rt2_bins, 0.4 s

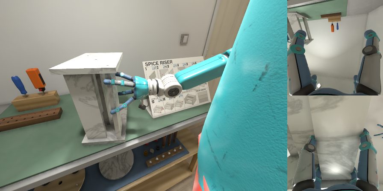R 415 -289 228, 73 68 -1, -49 53 69, 117, tips 0 -55 127, 78 0 121, 0 76 122, -63 0 127. L 400 351 232, 74 -67 -2, 50 57 -66, 126, tips 0 86 115, 86 0 115, 0 -86 115, -86 0 115. Base. Head -55 30. Camera 128 -74 401, 50 -71 -50, -82 -58 0

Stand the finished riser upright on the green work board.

0 128 128 128 128 128 128 63 128 140 119 105 127 118 129 106 117 151 127 117 128 128 128 128 128 128 0 128 128 128 128 128 128 128 128 128 128 128 128 128 128 128 128 128
